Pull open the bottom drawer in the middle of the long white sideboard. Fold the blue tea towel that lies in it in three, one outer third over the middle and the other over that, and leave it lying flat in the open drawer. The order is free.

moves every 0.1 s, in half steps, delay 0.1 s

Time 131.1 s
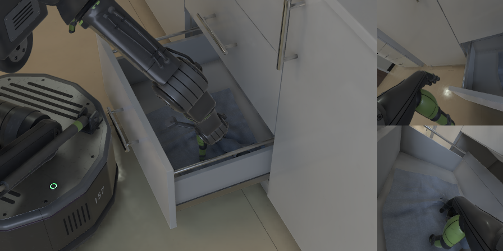C547 R505825532492600501515500599040t515509624i515584625m506543574r490540566l479539560e492711476 L426754589501600500459501409096t515512623i521394624m504394625r487393622l472396602e344737563

hold
R499502492498506500500
R498504484494512501500
R498502478496516500500
R499502474496520498500
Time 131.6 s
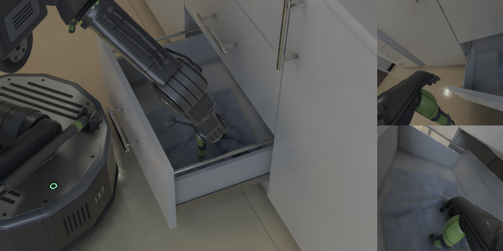C547 R505825529491600500524502597040t515509624i516586625m506543574r490540566l479539560e491711473 L426754589501600500460500409096t515512623i521394624m504394625r487393622l472396602e344737563

R499502474496522496500
R499504474496522496500i499497500
R499504474498522496500i499497501
R499502472496524496500
R499502472496522496500
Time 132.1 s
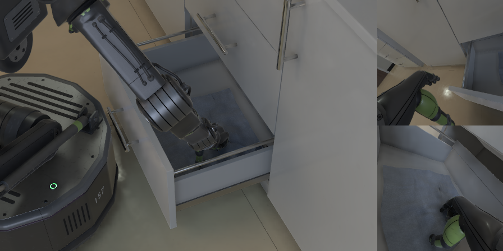C547 R505825524494600501541502591040t515509624i515586626m506543574r490540566l479539560e482714463 L426754589501600500459501409096t515512623i521394624m504394625r487393622l472396602e344737563

R500504476496518496500i500496500
R500504482496512498500
Ri500496500
hold
hold
R502482502t500505500i500494500
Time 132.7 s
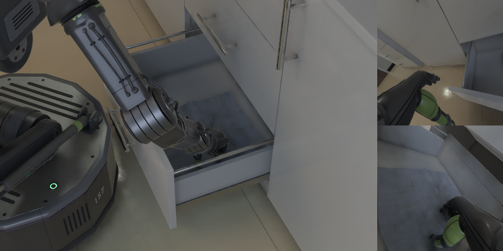C547 R505825521496600501549501587040t515509624i515584626m506543574r490540566l479539560e477716459 L426754589501600500459501409096t515512623i521394624m504394625r487393622l472396602e344737563

R505464514496504500500t500501500i500499500
R510460543498510498500t500511499i501491499m500500499r500500499l500500499
R513470567500518498500t500504500i500495500m500500501r499500500l501500500
R517482587500526496500t500504500m500500501r500500501l501500500
R518490599497532494500t500503500i500497500m500500501r500500501l500500501
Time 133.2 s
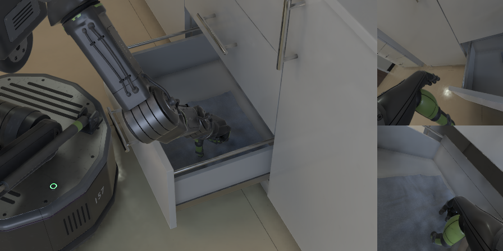C547 R508818531497600500557502582028t515517624i515576625m506543574r490540566l479539559e476719462 L426754589501600500459501409096t515512623i521394624m504394625r487393622l472396602e344737563

R518494605497532494500t500503500
R519494607499532492500t500505500i500493499m500500499r500500499l500500499
R519496607499534492500t501517497i502482496m500500497r500500497l500500498e456554605
R518496605497534494500t500504500i500496500m500500499r500500499l500500499
R520496604497534494500t500497501i500505501m500500501r500500501l500500501
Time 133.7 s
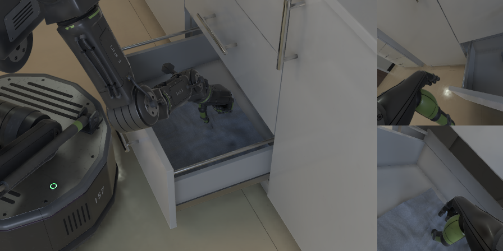C547 R514817562502600498581499558009t516529623i516562623m506543573r490540564l479539559e465734488 L426754589501600500460500409096t515512623i521394624m504394625r487393622l472396602e344737563

R518496603499534492500
R513496587499528492500i499506501
R508496565499520494500
R505496534
hold
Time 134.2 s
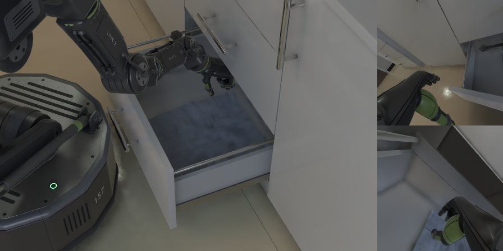C547 R517817582506600496592496540023t515520625i515573626m506543574r490540566l478539560e460734514 L426755589501600500460500409096t515512623i521394624m504394625r487393622l472396602e344737563

R500498500498500500500
hold
R500498500500500500500
hold
hold
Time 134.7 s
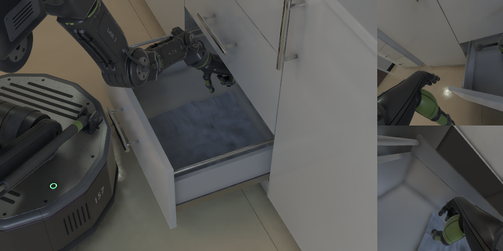C547 R517817582506600496592496540023t515520625i515573626m506543574r490540566l478539560e460734514 L426755589501600500459500409096t515512623i521394624m504394625r487393622l472396602e344737563

hold
R504512498502494504500
R506526495505488508500
R507532493505486508500
R508528495505488508500
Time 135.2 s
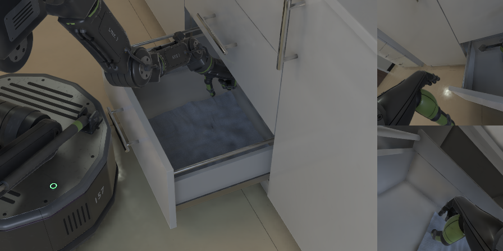C547 R518822581502600499588499547023t515520625i515573626m506543574r490540566l478539560e463733514 L426755589501600500459500409096t515512623i521394624m504394625r487393622l472396602e344737563

R508524499502492504500
R506518501
R504510504
hold
R498502498500500500500
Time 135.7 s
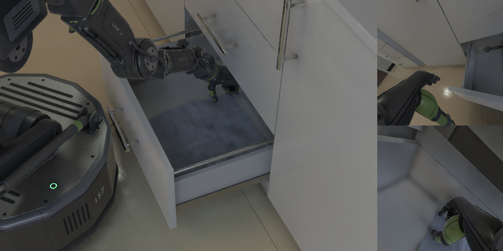C547 R519825581500600500587500549024t515519625i515573626m506543574r490540566l478539560e465731519 L426754589501600500459500409096t515512623i521394624m504394625r487393622l472396602e344737563

hold
Rt500502500
Rt500507500i500494500
R496502496498500502500
R493504495496500504500i500493500
R493504495t500506500i500493500
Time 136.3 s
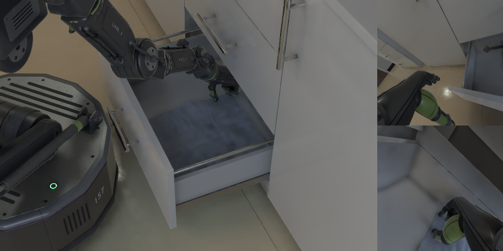C547 R519825581499600500587501549017t515524625i515569626m506543574r490540566l478539560e465731518 L426755589501600500460500409096t515512623i521394624m504394625r487393622l472396602e344737563

R493504493t500505500i500493500
R491504493t500505500i500493500
R491504493t500505500i501492500
R491506493t500505500i501492500
R489506493t500506499i501492499
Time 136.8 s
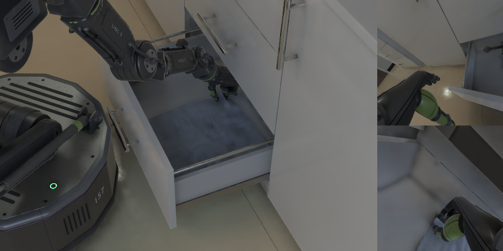C547 R518825580499600499587502549004t515532625i516558626m506543574r490540566l478539560e465732517 L426754589501600500459500409096t515512623i521394624m504394625r487393622l472396602e344737563

R489506493t500506500i501492499
R489504493t500505500i501493499
R491504493t500505500i501493499
R491506493t500507499i501493498
Rt501508499i501497499
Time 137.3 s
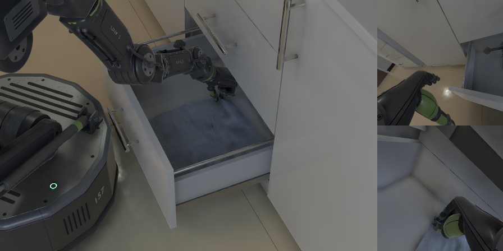C547 R516825580498600499587502549000t514536625i516553626m506543574r490540566l478539560e464733515 L426754589501600500459500409096t515512623i521394624m504394625r487393622l472396602e344737563

Rt501507498i501493498l500500499
Rt502514495i502485495m500500497r500500498l501500498
Rt503521492i504478491r500500497l501500497
Rt503522491i504477490m500500497
Rm500500497r500500497l501500497
Rt503521492m500500497r500500497
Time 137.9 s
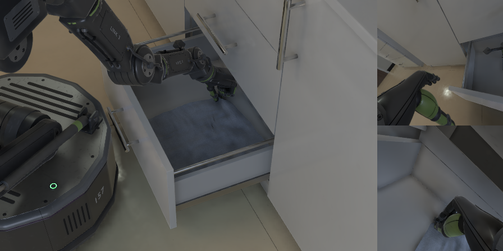C547 R516825579498600499587502549000t515538625i517552626m506543570r490540563l479539556e464733515 L426754589501600500459500409096t515512623i521394624m504394625r487393622l472396602e344737563

Rm500500497l501500497
R496502496m500500497r500500497
R495488492m500500497l500500498
R492468485500502500500m500500497r500501497l500501498
R489448471502508498500m500500497
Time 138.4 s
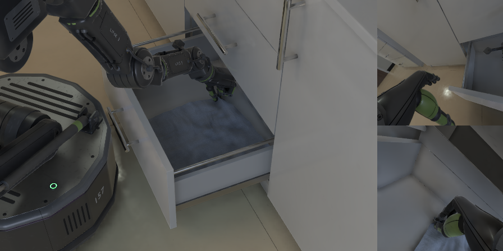C547 R515823578498600499587502549000t515538625i517552626m506543566r490540559l479539553e463734510 L426755589501600500460500409096t515512623i521394624m504394625r487393622l472396602e344737563

R484440455502512496500
R480444444502514496500m500501498r499501498l500501499
R482454437502516496500
R484472435502514496500m500501499
R486488439502510496500m500501499r500502499l500501499
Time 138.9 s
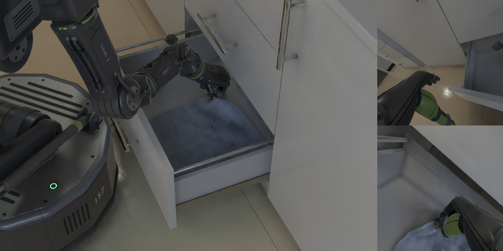C547 R510810562502600501593497537000t515538625i517552626m506544563r490541557l479541552e455737490 L426754589501600500459500409096t515512623i521394624m504394625r487393622l472396602e344737563

R490502441500508498500
R492510442500508500500
R493512446500506498500
R493512452500506498500e488494465
R497506472
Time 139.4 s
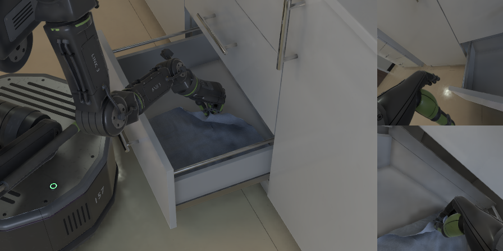C547 R508812548504600501595496531000t515538625i517552626m506545562r490543556l478542551e450736478 L426754589501600500459501409096t515512623i521394624m504394625r487393622l472396602e344737563

R499502490
hold
hold
hold
hold
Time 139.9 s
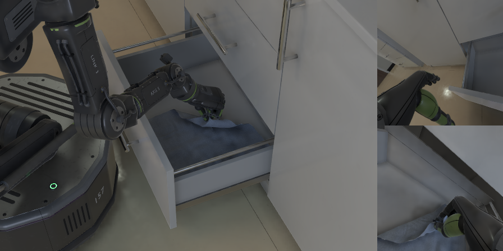C547 R508812548504600501595496531000t515538625i517552626m506545562r490543556l478542551e450736477 L426754589501600500459501409096t515512623i521394624m504394625r487393622l472396602e344737563

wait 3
R511500485
R523504470500498500500
R530506459500494498500
R532506459500494498500
R530504461502496498500
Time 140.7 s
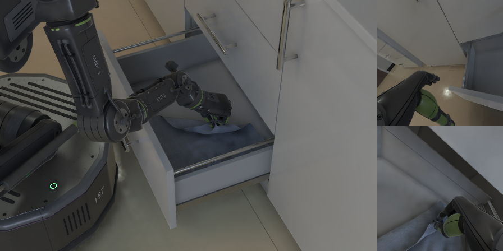C547 R514814540504600502594495534000t515538625i517552626m506545562r490543556l478542551e453734472 L426754589501600500459501409096t515512623i521394624m504394625r487393622l472396602e344737563

R527504465
R514502481500498500500
R505500493
hold
hold
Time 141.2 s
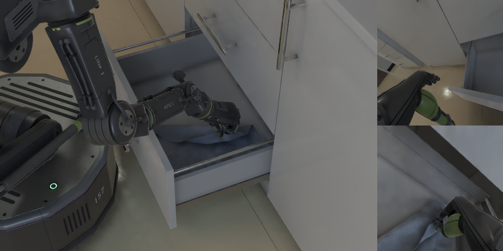C547 R518814535505600502593495535000t515538625i517552626m506545562r490543556l478542551e456732469 L426754589501600500459500409096t515512623i521394624m504394625r487393622l472396602e344737563

hold
R508496499506490499500
R518492498514478499500
R526492495518472500500
R528492495522470502500
R530490497524470502500
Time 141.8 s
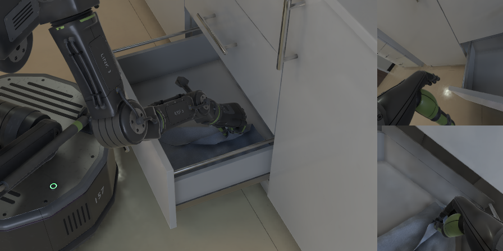C547 R523813535503599516585489551000t515538625i517552626m506545562r490543556l478542551e465726464 L426754589501600500459501409096t515512623i521394624m504394625r487393622l472396602e344737563

R532490499524474502500
R533496507525490508500
R534500517525508512500
R528502521523518514500
R518502520517518512500
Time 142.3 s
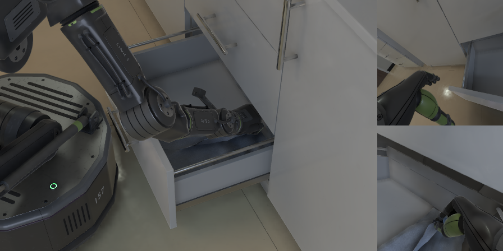C547 R531812538496592538584483551000t515538625i517552626m506545562r490543556l478542551e476721467 L426754589501600500459500409096t515512623i521394624m504394625r487393622l472396602e344737563

R507502511509512507500
R503500506
hold
R500498500
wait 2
R510506495494504499500
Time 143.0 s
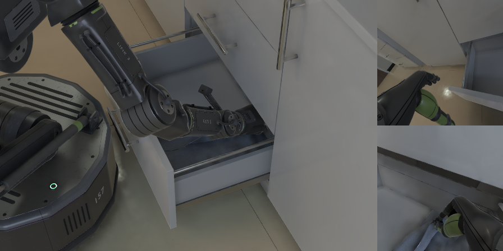C547 R532813540495591542587484546000t515538625i517552626m506545562r490543556l478542551e476723469 L426754589501600500459501409096t515512623i521394624m504394625r487393622l472396602e344737563

R521516490487506495500
R527520487485508493500
R527522485485508493500
R529522485483510492500
R529522485483510492500
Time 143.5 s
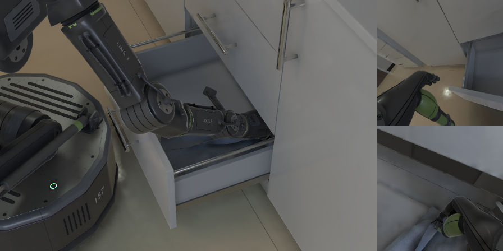C547 R539818536502595530590484541000t515538625i517552626m506545562r490543556l478542551e474726475 L426754589501600500459501409096t515512623i521394624m504394625r487393622l472396602e344737563

R527520485485508493500
R523518488487508495500
R513510493
hold
hold
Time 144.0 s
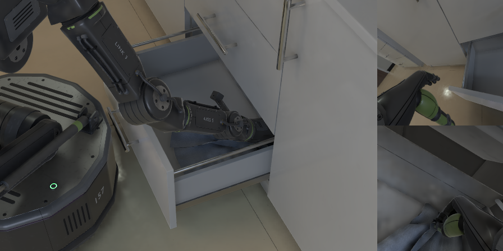C547 R544822533507597522591485538000t515538625i517552626m506545562r490543556l478542551e473728481 L426754589501600500459500409096t515512623i521394624m504394625r487393622l472396602e344737563

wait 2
Rt502517493i502482492m500500501l500500501
Rt501502498i500499498m500499505r500499502l501499503
Rt500485500i497518500m500498510r500498507l501498507
Rt500479500i496524500m500500508r500498509l500498505
Rt500478500i497525499m500500506l500499503
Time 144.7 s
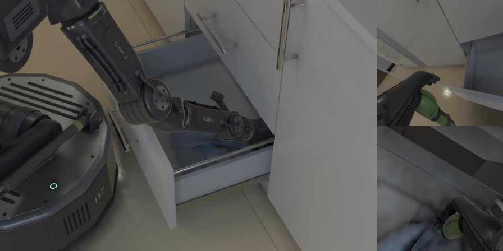C547 R544822533507597522591485538012t515528625i516565626m506543571r490541562l479540556e473728481 L426754589501600500459500409096t515512623i521394624m504394625r487393622l472396602e344737563

Rt500488500i499513500l500500502
Rt500496500i500504500m500500502r500500502
Rr500500501
Rt500501500m500500501l500500501
hold
hold
Rl501500501
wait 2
R496488498
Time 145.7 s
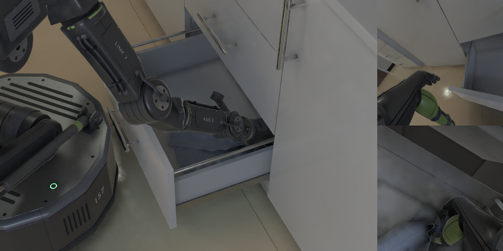C547 R544822533507597522591485538029t515517624i515577626m506544574r490540566l479539560e473728481 L426754589501600500459500409096t515512623i521394624m504394625r487393622l472396602e344737563

R489470495
R483456492498498498500
R477452492498496498500
R465454491496488498500
R453460489492478499500
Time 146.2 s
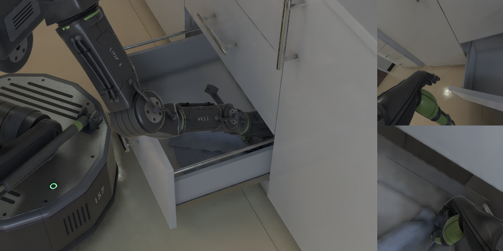C547 R537811531507598520588485544029t515517624i515577626m506544574r490540566l479539560e470726468 L426754589501600500459500409096t515512623i521394624m504394625r487393622l472396602e344737563

R445468489490470499500e520454438
R445472489490468499500
R443474490488468499500
R443476490488468499500
R445476489490468499500
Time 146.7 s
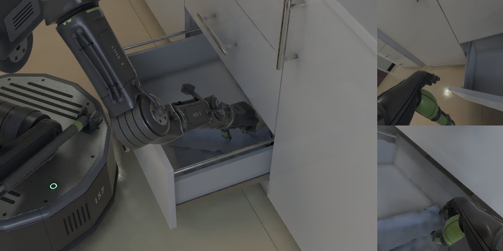C547 R524805528504599512574489567029t515517624i515577626m506544574r490540566l479539560e474714454 L426754589501600500459500409096t515512623i521394624m504394625r487393622l472396602e344737563

R445476489490468499500
R449476491490470499500
R453478493490474499500
R467484495492482499500
R486492497496490500500
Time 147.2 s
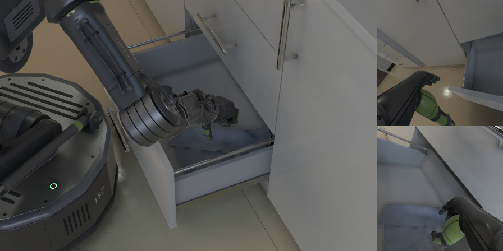C547 R511799525504600504554495584029t515517624i515577626m506544574r490540566l479539560e479704448 L426754589501600500459501409096t515512623i521394624m504394625r487393622l472396602e344737563

hold
R500500500500500500500
hold
hold
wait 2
R511514507500510502500t500494500i500506500
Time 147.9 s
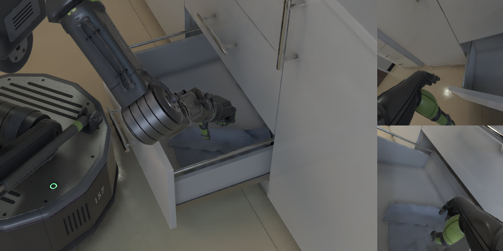C547 R511799525503600504554495584029t515517624i515577626m506544574r490540566l479539560e480703448 L426754589501600500459501409096t515512623i521394624m504394625r487393622l472396602e344737563

R521528514498522502500
R528540519498528502500t500494500
R532542519498532502500
R532546519498532502500
R532544521496532502500
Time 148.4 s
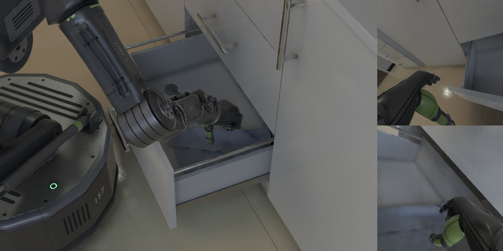C547 R517808529502600502571497570038t515511624i515583626m506544574r490540566l479539560e474716457 L426754589501600500459501409096t515512623i521394624m504394625r487393622l472396602e344737563

R532544521496532504500
R532544519498532502500
R526540516498526502500
R519534512498520500500
R513528507
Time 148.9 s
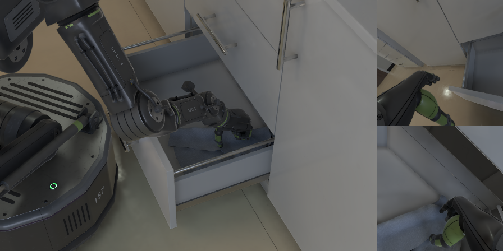C547 R525821533499600500588501547038t515510624i515583626m506544574r490540566l479539560e470728472 L426754589501600500460501409096t515512623i521394624m504394625r487393622l472396602e344737563

R502526504500504500500
R500514500
hold
hold
hold
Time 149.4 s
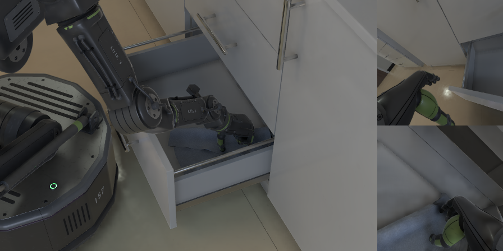C547 R526825534499600500589501546038t515510624i515583626m506544574r490540566l479539560e469729475 L426754589501600500459501409096t515512623i521394624m504394625r487393622l472396602e344737563

R500500500
R500502500
hold
R498504500
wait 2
R498502500
R489502509500496500500t501501500
R478502518500494500500
R472502525498494500500
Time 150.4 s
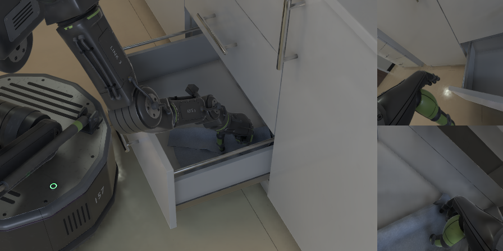C547 R524825536499600500588501548038t514511624i515583626m506544574r490540566l479539560e468730476 L426754589501600500459501409096t515512623i521394624m504394625r487393622l472396602e344737563

R472502525498494500500
R472502525500492500500
R470502525500492500500i500500499
R470502525500494500500
R472502525500494500500
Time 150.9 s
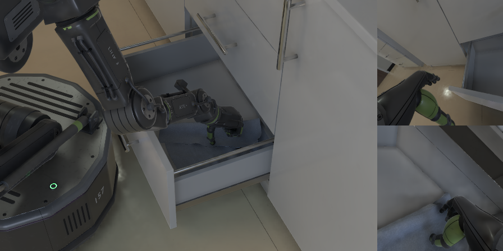C547 R516825542499600499585501553038t514511624i515584625m506544574r490540566l479539560e465731477 L426754589501600500459501409096t515512623i521394624m504394625r487393622l472396602e344737563

R472502525500492500500
R470502525500492500500t502499500i500500501
R472502525500494500500
R472502525500494500500
R472502525500492500500
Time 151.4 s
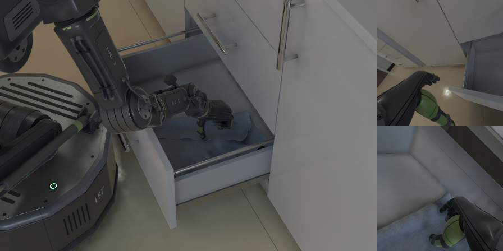C547 R510825548499600499581501558039t515510624i515584625m506544574r490540566l479539560e463733479 L426754589501600500459501409096t515512623i521394624m504394625r487393622l472396602e344737563

R474502523498494500500
R483502514498496500500i500499500
Ri501498500
hold
hold
hold
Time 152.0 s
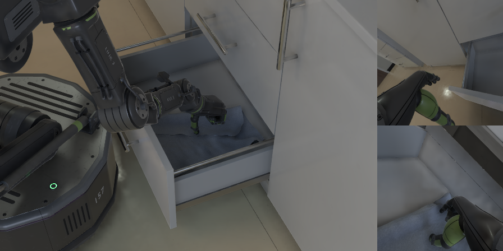C547 R507825551499600499579501561039t516510624i515583625m506544574r490540566l479539560e462734481 L426754589501600500459501409096t515512623i521394624m504394625r487393622l472396602e344737563

R498482500t500500501
R498462498500500500500
R501448490502498500500
R504446478502494498500i500501500
R510446455504488496500t499500499
